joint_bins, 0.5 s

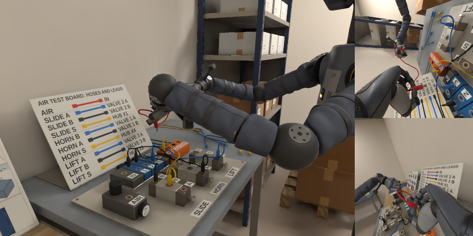R joints 53 40 -46 88 117 -44 4, 593 -60 1056, -22 86 -45, 88 38 30, 0, tips 17 36 105, 19 56 107, 6 45 63, -10 42 56, -22 42 51. L joints 62 37 -41 72 106 -68 -105, 676 167 1031, 63 -36 -69, 36 92 -15, 1, tips 18 -34 106, 19 -55 109, 6 -45 62, -10 -43 56, -22 -42 50. Torso joints 677. Base. Camera 448 938 1251, 18 -95 -25, -98 -19 0

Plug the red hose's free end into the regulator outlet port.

116 71 137 122 149 156 116 0 128 128 128 128 128 128 128 128 128 128 128 128 128 128 128 128 135 123 113 88 172 137 0 128 128 128 128 128 128 128 128 128 128 128 128 128 128 128 127 128 128 128
